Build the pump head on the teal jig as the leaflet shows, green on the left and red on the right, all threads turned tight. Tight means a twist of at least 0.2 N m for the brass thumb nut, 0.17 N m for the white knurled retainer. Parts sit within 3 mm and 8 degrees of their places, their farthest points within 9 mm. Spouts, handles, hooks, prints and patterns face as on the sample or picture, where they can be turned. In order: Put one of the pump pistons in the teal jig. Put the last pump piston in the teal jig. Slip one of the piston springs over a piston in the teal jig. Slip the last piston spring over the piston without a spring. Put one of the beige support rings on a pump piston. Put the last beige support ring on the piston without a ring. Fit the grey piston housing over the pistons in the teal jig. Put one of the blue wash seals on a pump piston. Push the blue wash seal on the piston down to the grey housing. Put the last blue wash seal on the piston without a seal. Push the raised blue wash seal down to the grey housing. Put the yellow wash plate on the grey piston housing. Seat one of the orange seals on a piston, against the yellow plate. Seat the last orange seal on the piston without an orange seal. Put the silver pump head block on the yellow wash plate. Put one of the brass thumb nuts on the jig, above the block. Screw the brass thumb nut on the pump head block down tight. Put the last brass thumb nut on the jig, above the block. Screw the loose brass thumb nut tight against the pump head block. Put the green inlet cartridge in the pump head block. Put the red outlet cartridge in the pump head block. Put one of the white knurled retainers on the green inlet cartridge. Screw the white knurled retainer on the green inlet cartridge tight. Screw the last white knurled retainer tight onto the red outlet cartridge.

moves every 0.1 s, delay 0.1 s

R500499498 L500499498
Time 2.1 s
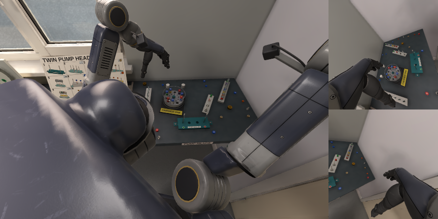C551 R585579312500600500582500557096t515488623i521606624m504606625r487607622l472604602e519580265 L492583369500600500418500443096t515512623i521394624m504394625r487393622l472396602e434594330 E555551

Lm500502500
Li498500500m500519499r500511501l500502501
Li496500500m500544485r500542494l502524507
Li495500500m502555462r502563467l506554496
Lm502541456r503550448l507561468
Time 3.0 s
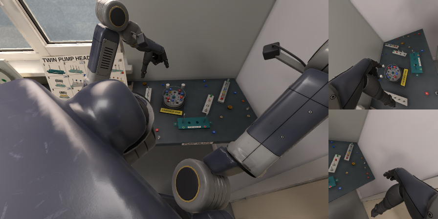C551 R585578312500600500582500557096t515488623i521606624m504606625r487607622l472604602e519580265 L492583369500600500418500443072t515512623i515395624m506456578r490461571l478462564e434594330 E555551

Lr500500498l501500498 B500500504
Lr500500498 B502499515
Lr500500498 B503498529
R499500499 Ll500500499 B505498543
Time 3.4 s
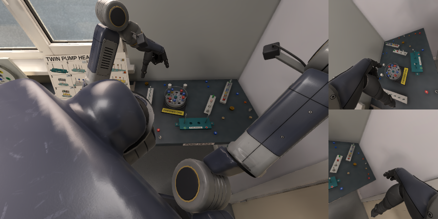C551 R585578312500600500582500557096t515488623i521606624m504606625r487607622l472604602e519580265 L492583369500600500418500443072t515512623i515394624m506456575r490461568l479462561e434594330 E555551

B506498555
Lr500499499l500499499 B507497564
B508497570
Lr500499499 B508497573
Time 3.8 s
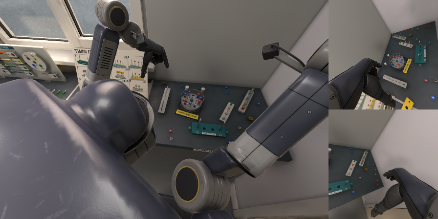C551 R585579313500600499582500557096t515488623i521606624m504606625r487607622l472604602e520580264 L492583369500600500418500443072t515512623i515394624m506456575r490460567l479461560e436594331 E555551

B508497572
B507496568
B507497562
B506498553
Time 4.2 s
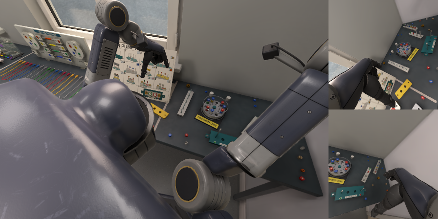C551 R585579312500600499582500557096t515488623i521606624m504606625r487607622l472604602e520580264 L492583369500600500418500443072t515512623i515394624m506456575r490460566l479461560e436594331 E555551

B504498541
B502498527
B501499512
hold
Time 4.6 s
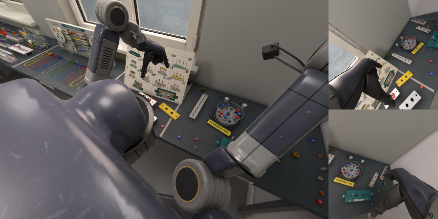C551 R585579312500600499582500557096t515488623i521606624m504606625r487607622l472604602e519580264 L492583369500600500418500443072t515512623i515394624m506456575r490460566l479461560e434594330 E555551

hold
hold
hold
L499499499
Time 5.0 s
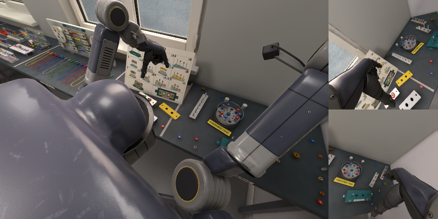C551 R585579313500600499582500557096t515488623i521606624m504606625r487607622l472604602e519580265 L492583369500600500418500443072t515512623i515394624m506456575r490460566l479461560e434594330 E555551

hold
R500499498
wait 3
E487500
E461501
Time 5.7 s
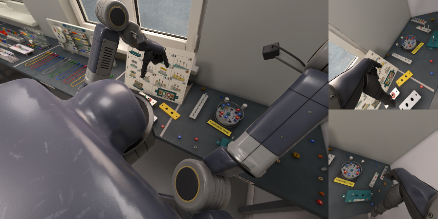C551 R584579313500600499581500558096t515488623i521606624m504606625r487607622l472604602e519580265 L491583369500600500419500442072t515512623i515394624m506456575r490460566l479461560e433594329 E554551

E428502
E396502
E374503
E365503
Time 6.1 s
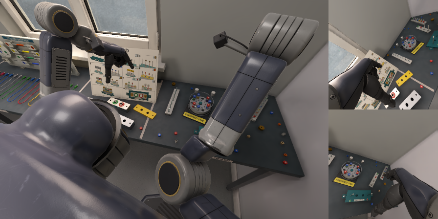C552 R548578339500600500554500584096t515488623i521606624m504606625r487607622l472604602e505580269 L440583355500600500446500416072t515512623i515394624m506456575r490460566l479461560e401593297 E532551

E371503
E391502
E423501
hold
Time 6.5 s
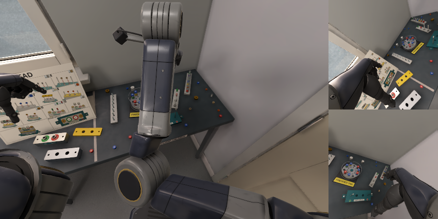C552 R491578349500600500507500600096t515488623i521606624m504606625r487607622l472604602e487580267 L389583312500600500493500400072t515512623i515394624m506456575r490460566l479461560e383593242 E504552

hold
hold
hold
hold
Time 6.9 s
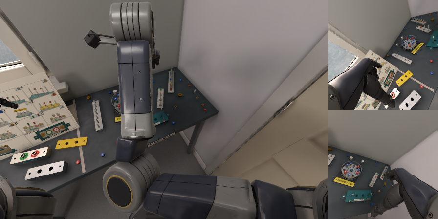C552 R484578348500600500500500600096t515488623i521606624m504606625r487607622l472604602e485580266 L384583304500600500500500400072t515512623i515394624m506456575r490460566l479461560e382593234 E500552

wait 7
L502498498
hold
hold
hold
Rm500499500
Ri498500500m500485500r500492501l500499501
Ri496500500m500453485r500462496l502480507
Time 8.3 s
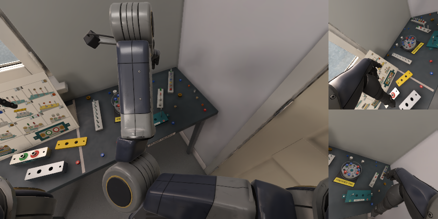C552 R484578348500600500500500600096t515488623i521606624m504605625r487606622l472604602e485580266 L384582304500600500500500400072t515512623i515394624m506456575r490460566l479461560e382593234 E500552

Ri495500500m501445465r502437471l505448498
Rm502459453r502447450l507438471
Ri498500500m502483465r502475452l505460452
Rr501496473l502487464
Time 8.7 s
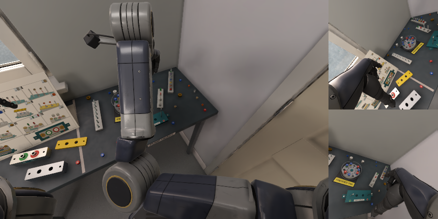C552 R484578348500600500500500600072t515488623i516604624m505546584r489541583l478542588e485580266 L384582304500600500500500400072t515512623i515394624m506456575r490460566l479461560e382593234 E500552

Rm501499495l500500483
hold
Rm500500499r500500499l500501497e503505505
Re509513514
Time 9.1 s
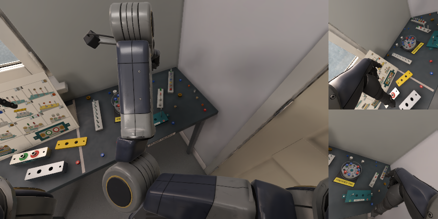C552 R484578348500600500500500600072t515488623i515605624m506544575r490540567l478538561e485580266 L384583304500600500500500400072t515512623i515394624m506456575r490460566l479461560e382593234 E500552

Re515518522
Re517518524
Re518516523
Rl501500500e519514523
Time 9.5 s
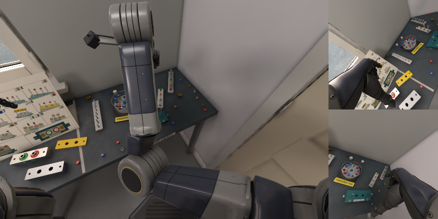C552 R484578348501600500500500600072t515488623i515606624m506544574r490540566l478539560e492588277 L384582304500600500500500400072t515512623i515394624m506456575r490460566l479461560e382593234 E500552

Re519511523
Re518509521
hold
hold
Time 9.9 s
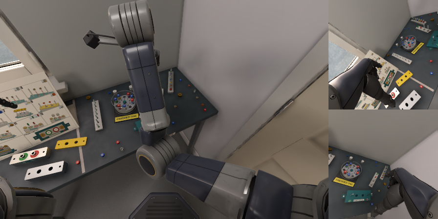C552 R484578348501600500500500600072t515488623i515606624m506544574r490540566l479539560e499592285 L384582304500600500500500400072t515512623i515394624m506456575r490460566l479461560e382593234 E500552

hold
R503507503500502500500t500505501i500496501
R505516509500505500500t500512501i500489501e500507493
R507527515500508500500t500512501i500488501e502512492
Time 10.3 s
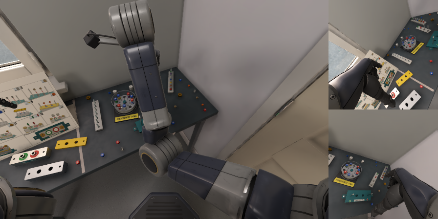C552 R484579348501600500501500600070t515489623i515604624m506544574r490540566l479539560e500593285 L384582304500600500500500400072t515512623i515394624m506456575r490460566l479461560e382593234 E500552

R508534519500510501500t500511499i500487495e507517494
R510540522501511500500t500510493i500487487
R510542524501512500500t500513485i500487483
R510544524500513500500t501511484i501490488
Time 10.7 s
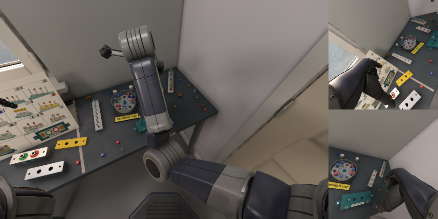C552 R487596358501600500518500598041t515507621i516582616m506544574r490540566l479539560e504601282 L384582304500600500500500400072t515512623i515394624m506456575r490460566l479461560e382593234 E500552

R510544524501512500500t501511489i501490495
R511544525501512500500t501512495i501490499
R510543525501513501500i502489500
R510543524501513501500t501509499i501495500
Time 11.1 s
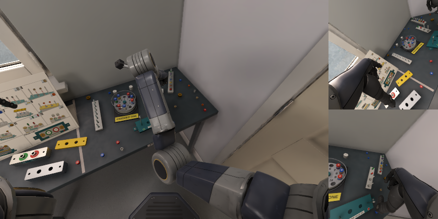C552 R491616369500600500536500593019t517522607i517569608m506544574r490540566l479539560e508605283 L384582304500600500500500400072t515512623i515394624m506456575r490460566l479461560e382593234 E500552

R510543523501512500500t501506500i501496500
R509539520500510500500t500501500i500499499
R508533516500508501500t500499499i501492497m500500499r500500498l500500499
R505524510501505500500t500498500i500499500m499500500r500500499
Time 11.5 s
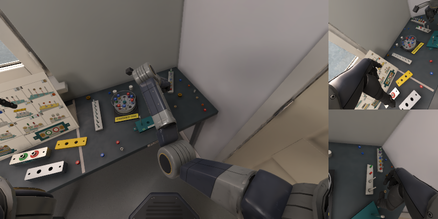C552 R495634379500600499551501586011t517528607i518564607m506544574r490540566l479539560e512605287 L384582304500600500500500400072t515512623i515394624m506456575r490460566l479461560e382593234 E500552

R502516503501502500500t500502499i500498500m499500500
R501508500t501511496i501493497m500500498r500501498l500500498
Rt500501500i499500500m501500500r500500501l500500501
Rt500499501i499504501
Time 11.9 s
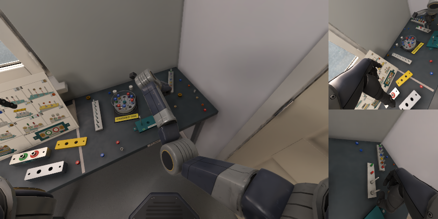C552 R496640381500600500554500584002t518533604i519558605m506544573r490540564l479539558e513606287 L384582304500600500500500400072t515512623i515394624m506456575r490460566l479461560e382593234 E500552

Rm500500502
Rt500499501
R501499498
hold
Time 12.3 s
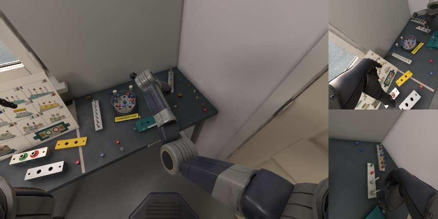C552 R496640381500600500554500584008t518530606i518564607m506543574r490540566l478539560e513606287 L384582304500600500500500400072t515512623i515394624m506456575r490460566l479461560e382593234 E500552

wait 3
R502499499
R502498498
hold
R501499499
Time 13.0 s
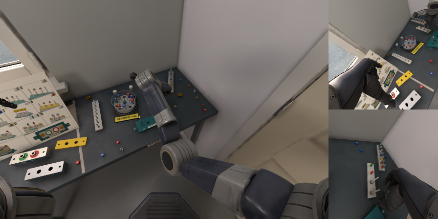C552 R496640381500600500554500584008t518530606i518564607m506543574r490540566l478539560e513606287 L384582304500600500500500400072t515512623i515394624m506456575r490460566l479461560e382593234 E500552

hold
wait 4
R500505499500501500500
R499512500
R500515500
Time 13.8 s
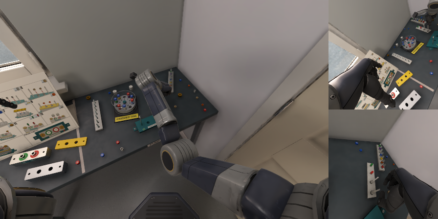C552 R496642381500600500554500584008t518530606i518564607m506543574r490540566l478539560e513606287 L384582304500600500500500400072t515512623i515394624m506456575r490460566l479461560e382593234 E500552

R501515500
R501512499
R501509499
R501505499
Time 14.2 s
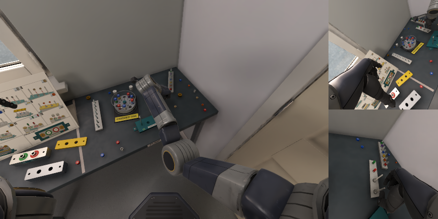C552 R496647381500600500555500584008t518530606i518564607m506543574r490540566l478539560e514607287 L384582304500600500500500400072t515512623i515394624m506456575r490460566l479461560e382593234 E500552

hold
hold
Rt500504500i500497501
Rt500505500i500496501
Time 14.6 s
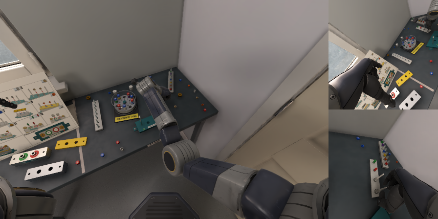C552 R496649381500600500555500584008t518530606i518564607m506543574r490540566l478539560e514607287 L384582304500600500500500400072t515512623i515394624m506456575r490460566l479461560e382593234 E500552

Ri501495500
Ri501494500
Rt500501500i501495500
Rt500501500i500495500
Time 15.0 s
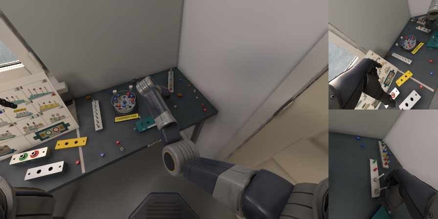C552 R496649381500600500555500584000t518535606i519558608m506543574r490540566l478539560e514607287 L384582304500600500500500400072t515512623i515394624m506456575r490460566l479461560e382593234 E500552

Rt500502500i500495500
Rt500503500i500495499
Rt500501500i500499500
Rt500501498i500498498m500500499r500500499l500500499
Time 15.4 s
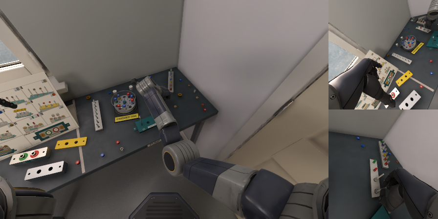C552 R496649381500600500555500584000t517537607i519553609m506543574r490540566l478539560e514607287 L384582304500600500500500400072t515512623i515394624m506456575r490460566l479461560e382593234 E500552

R501498499i501497498m500500497r500500497l501500497
R501493499t501503498i501496498
R500487499m500500497r500500497l501500497
R500483499m500500497r500500497l500500498
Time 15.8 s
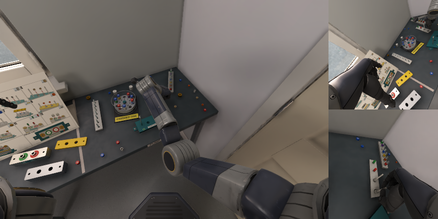C552 R496646381500600500555500584000t518537606i519552608m506543571r490540563l479539557e514607287 L384582304500600500500500400072t515512623i515394624m506456575r490460566l479461560e382593234 E500552

R501480499t500503499m500500497l500500498
R501483499m500500497r500501498l500501498
R501488499
hold
